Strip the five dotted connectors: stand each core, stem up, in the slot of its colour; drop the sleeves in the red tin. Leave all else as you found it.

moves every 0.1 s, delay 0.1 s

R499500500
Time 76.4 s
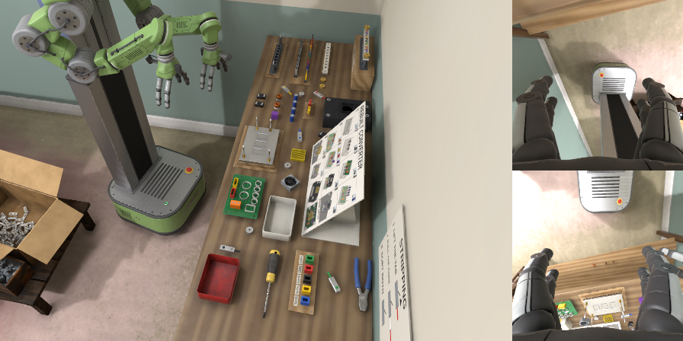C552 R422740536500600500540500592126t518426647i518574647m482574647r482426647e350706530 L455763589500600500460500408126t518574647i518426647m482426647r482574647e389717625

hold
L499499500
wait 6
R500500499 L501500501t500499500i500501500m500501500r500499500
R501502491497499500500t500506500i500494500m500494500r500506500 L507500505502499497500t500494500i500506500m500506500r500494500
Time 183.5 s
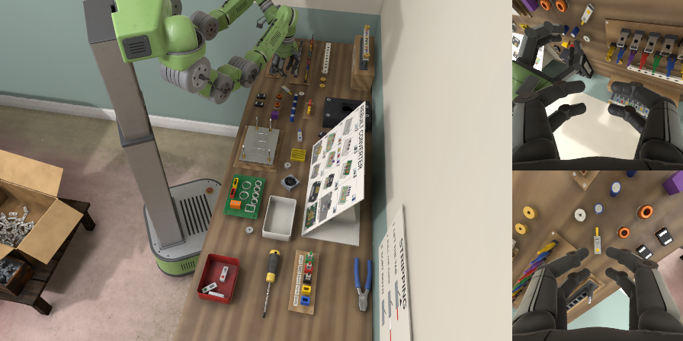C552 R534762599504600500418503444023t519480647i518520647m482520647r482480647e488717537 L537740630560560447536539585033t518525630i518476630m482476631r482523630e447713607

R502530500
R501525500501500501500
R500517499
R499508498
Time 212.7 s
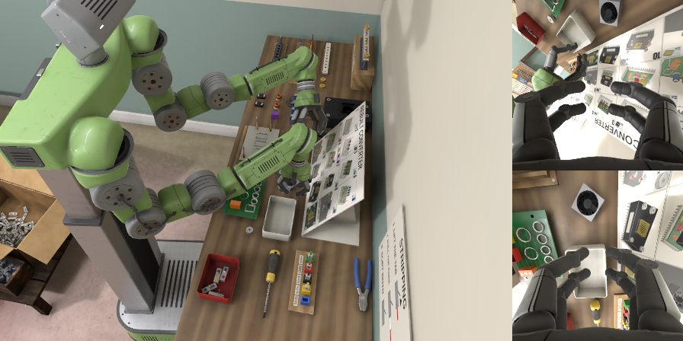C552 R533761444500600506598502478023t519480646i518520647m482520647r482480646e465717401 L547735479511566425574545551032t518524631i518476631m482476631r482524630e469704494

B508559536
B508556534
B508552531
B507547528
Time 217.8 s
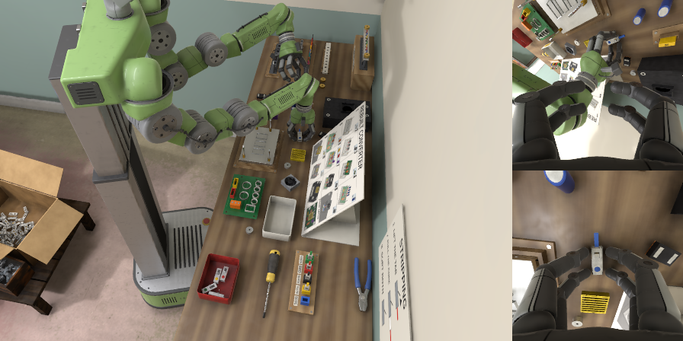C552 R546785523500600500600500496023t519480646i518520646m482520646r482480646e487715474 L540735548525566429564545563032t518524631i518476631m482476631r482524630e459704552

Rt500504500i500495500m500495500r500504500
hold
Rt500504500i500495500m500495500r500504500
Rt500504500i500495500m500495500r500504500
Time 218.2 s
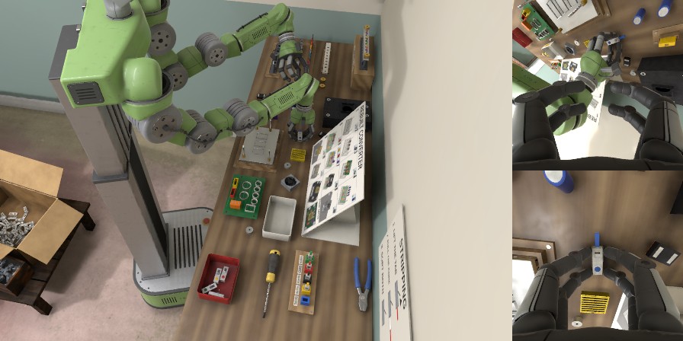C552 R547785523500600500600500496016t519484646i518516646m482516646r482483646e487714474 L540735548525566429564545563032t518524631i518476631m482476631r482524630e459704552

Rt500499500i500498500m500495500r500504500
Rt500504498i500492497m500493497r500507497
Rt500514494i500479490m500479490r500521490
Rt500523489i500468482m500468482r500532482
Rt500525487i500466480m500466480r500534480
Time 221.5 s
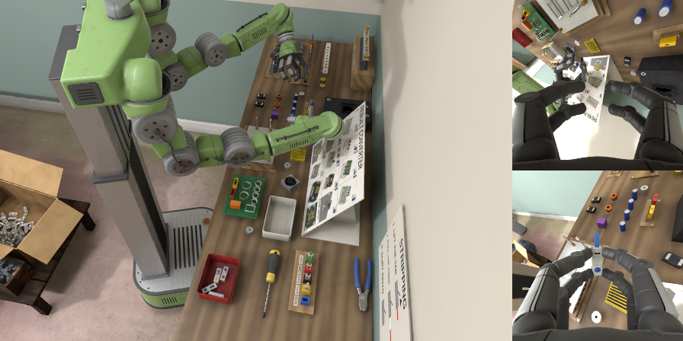C552 R537757509463564567593530523010t518487645i518513646m482513646r482486645e486719445 L540735547525566429564545563032t518524631i518476631m482476631r482524630e459704552

B495475487
B493465481
B491456476
B489448472
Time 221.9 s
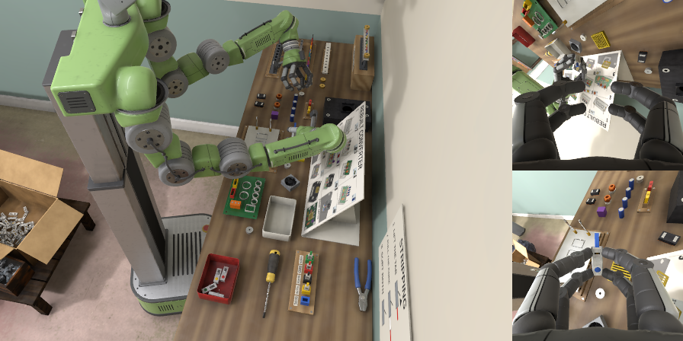C552 R538757492466564569594530519010t518487645i518513646m482513646r482486645e484719432 L543735530521565427566545560032t518524631i518476631m482476631r482524630e461704540

B488442468
B487438465
B486435464
B485433463
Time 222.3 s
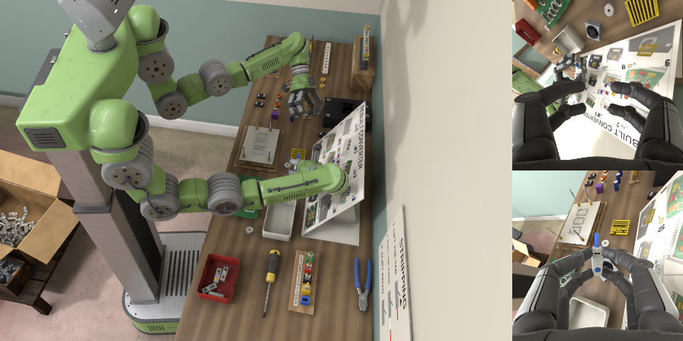C552 R537757453472564572595530510010t518487645i518513646m482513646r482486645e479719401 L546735490514566426572545553032t518524631i518476631m482476631r482524630e466704511

B485433463
B485435464
Rt501523487i499467481m499467480r499532481 B486438466
B488443468
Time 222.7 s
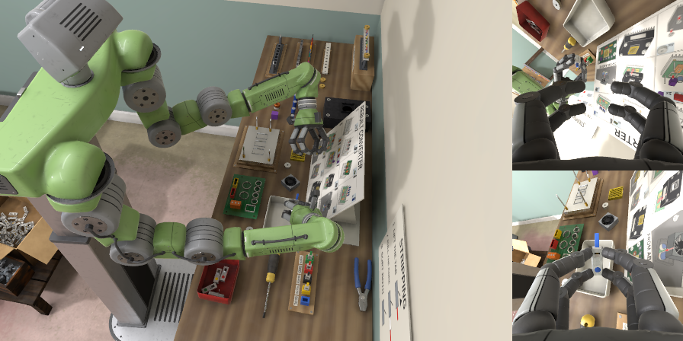C552 R532757410480564575595530499010t518487645i518513646m482513646r482486645e468719365 L545735446506566425577545545032t518524631i518476631m482476631r482524630e467704475

B490450472
B491458477
B493467482
B495476487
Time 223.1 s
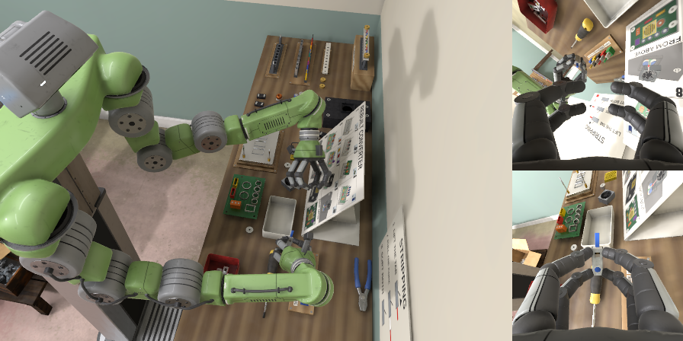C552 R525757379486564576595530492010t519487645i518513646m482513646r482486645e458719338 L541735414500566425580545539032t518524631i518476631m482476631r482524630e466704448

B498487492
hold
hold
hold
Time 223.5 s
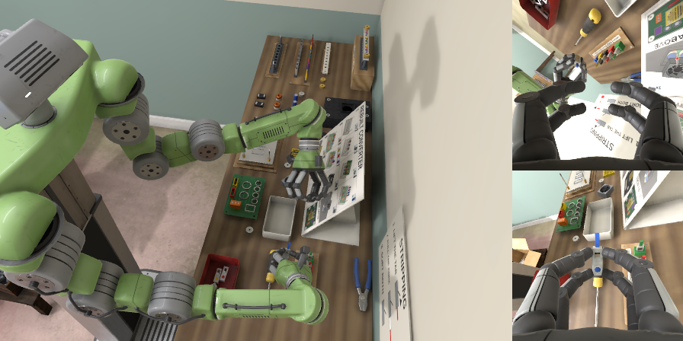C552 R523757372488564576595530490010t519487645i518513646m482513646r482486645e454719330 L540735407499566425581544538032t518524631i518476631m482476631r482524630e465704440

hold
hold
hold
hold
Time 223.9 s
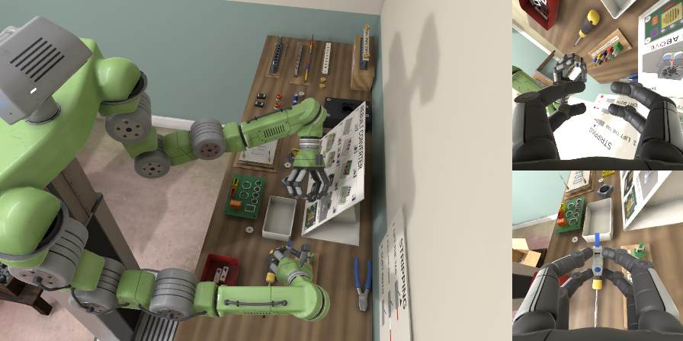C552 R524757373488564576595530490010t519487645i518513646m482513646r482486645e454719330 L540735408499566424581545538032t518524631i518476631m482476631r482524630e465704440

hold
hold
R504499496503501497500 L500500493502499500500
R509498490506503493500 L501500483504498500500
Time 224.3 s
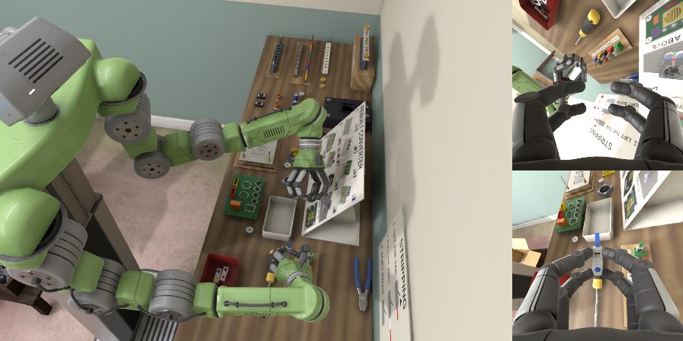C552 R524757373488564576595530490010t519487645i518513646m482513646r482486645e454719330 L540735408499566425581545538032t518524631i518476631m482476631r482524630e465704440

R518497480512505487500 L504501468508496501500
R526498473517507481500 L506502454511493501500
R530502470519508479500 L509504442514491501500
R526509474517507482500 L510505438514490501500
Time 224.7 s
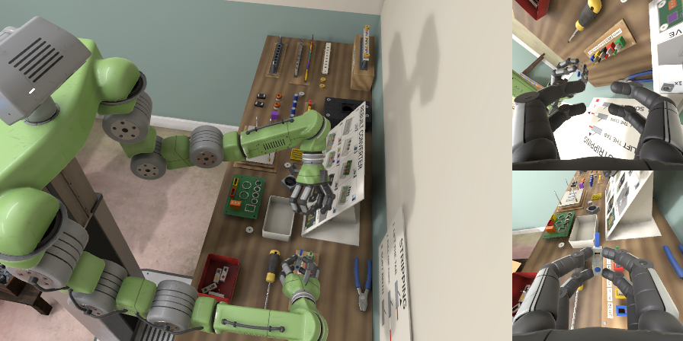C552 R534756365506548587598512487010t519487645i518513646m482513646r482486645e454723325 L543737393503575434577540549032t518524631i518476631m482476631r482524630e465705433

R516512484510505489500 L510506438514490500500
R505513495503503495500 L509510442512491499500
R499508500 L504521455509494499500
L499530470505496499500
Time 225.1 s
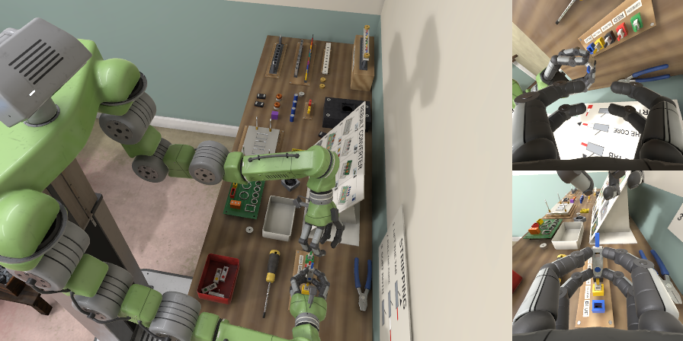C552 R540761359516536592598500482010t519487645i518513646m482513646r482486645e455726320 L548741368509586450569530565032t518524631i518476631m482476631r482524630e468705419

L497528483502497499500
L498520492
L498510497500499499500
L499503500
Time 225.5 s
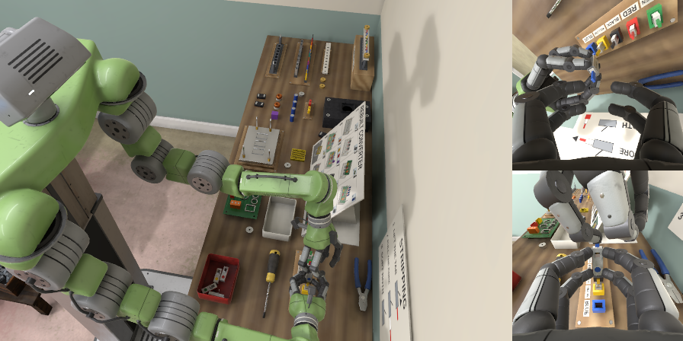C552 R540761359517536592598500482010t519487645i518513646m482513646r482486645e455727320 L547752361511588454567528568032t518524631i518476631m482476631r482524630e468710414

hold
hold
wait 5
R499499502 L499499501
hold
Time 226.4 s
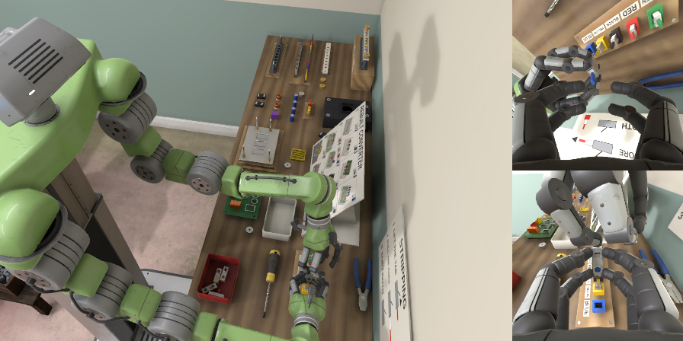C552 R540761359517536592598500482010t519487645i518513646m482513646r482486645e455727320 L548752361512588454567527569032t518524631i518476631m482476631r482524630e467711414

hold
Rt499522489
hold
L499500501
L498505501
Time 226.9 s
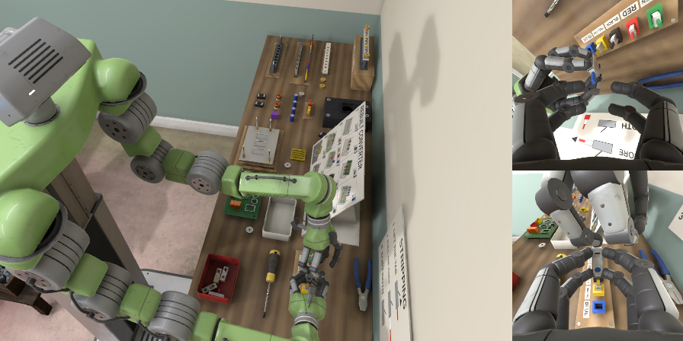C552 R540761360517536592598500482010t519487645i518513646m482513646r482486645e455727320 L548752361512588454567527569032t518524631i518476631m482476631r482524630e468711414

L498510501
L499509502
L500506504
L500505505500500500500
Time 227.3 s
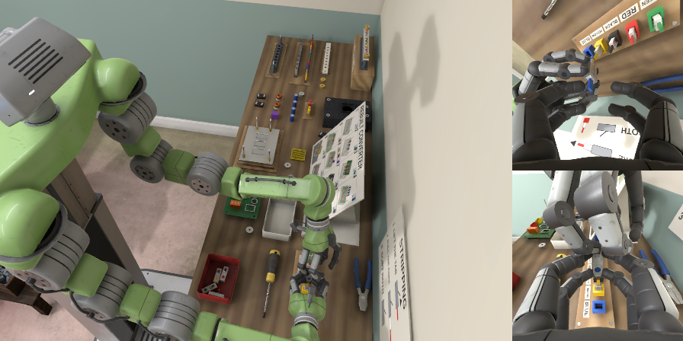C552 R540761360517536592598500482010t519487645i518513646m482513646r482486645e455727320 L547755361512588454567527569032t518524631i518476631m482476631r482524630e467712414

L499506504
L498508501
L498510498499500499500i500502500
L498508497495498495500
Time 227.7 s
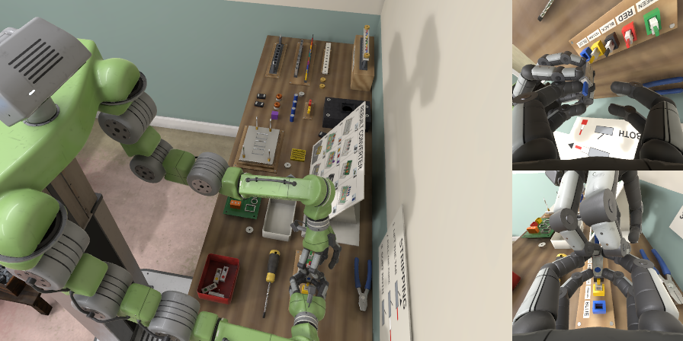C552 R540761360517536592598500482010t518487645i518513646m482513646r482486645e455727320 L548757362512588453567528569034t518524631i518474630m482476630r482524630e467713415

L497506497490496491500i500502501
L496504497488496489500i500502502
L497504497489497490500
L498506496492500493500i500499505
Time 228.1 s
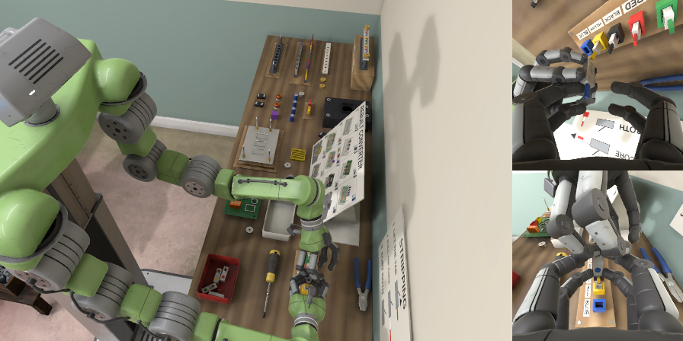C552 R540762360517536592598501482010t518487645i518513646m482513646r482487645e455727320 L548758361522580444568529568031t518524631i518477627m482476630r482524630e460720418

L499508494495503496500i500498506
L499510494496504499500i500497507
L498510495496503500500i500495508
L498506499496496497500i500497503
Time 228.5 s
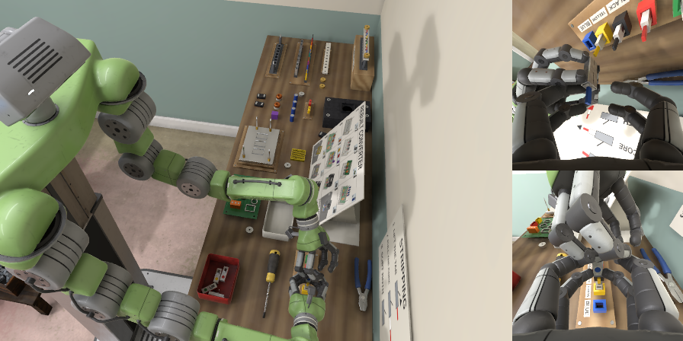C552 R540762360517536592598500482010t518487645i518513646m482513646r482487645e455727320 L548759359525573437571531563031t518524631i518477631m482476630r482524630e458723419

L496504502497487495500
L495503504496482495500
L495502503497483496500i500499499
R500497500500500500500 L498497501503497501500m500503501
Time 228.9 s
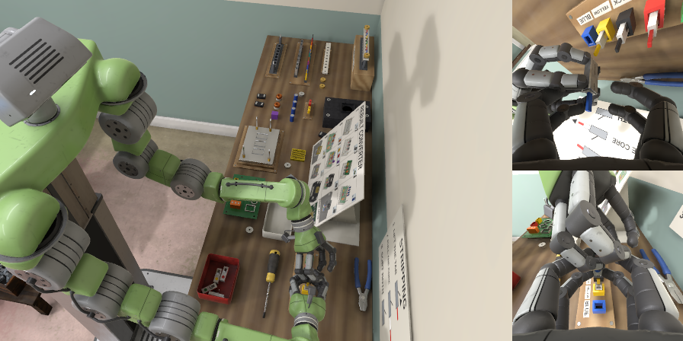C552 R540761360517536592598500482010t518487645i518513646m482513646r482487645e455727320 L548759360537568437563532571033t518524631i518475634m482474630r482524630e451727421

L501491498511515506500i500499498m500504500
L504488497517527509500m500504500
L503487497520533509500t500497500i500505499m500501500r500497500
L501487496522534507500t500492500i500506499m500499500r500495500
